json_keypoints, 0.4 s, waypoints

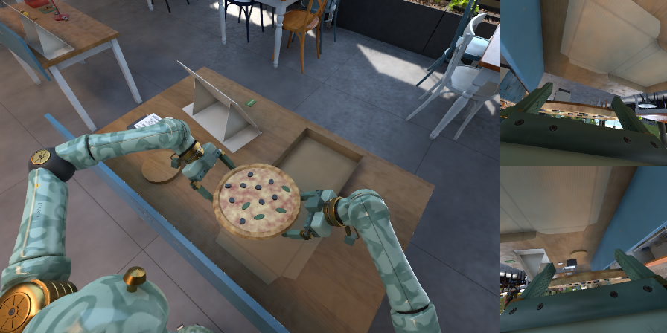R 523 -108 277, -2 70 -71, -100 -2 1, 110. L 522 108 281, 1 -70 -72, 100 0 1, 110. Base. Camera 187 -141 924, 54 26 -80, 45 -89 0
{"right": {"points": [525.0, -192.1, 362.3, 588.0, -106.8, 276.3, 458.0, -108.9, 277.4]}, "left": {"points": [521.5, 192.0, 366.8, 587.2, 108.6, 281.1, 457.3, 108.2, 280.4]}, "base": [0.0, 0.0, 0.000]}

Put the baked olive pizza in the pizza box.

{"right": {"points": [524.6, -190.6, 362.6, 587.5, -105.4, 276.5, 457.5, -107.4, 277.6]}, "left": {"points": [521.1, 191.5, 367.3, 586.6, 108.1, 281.4, 456.8, 107.7, 280.9]}, "base": [-3.6, -16.7, 0.009]}
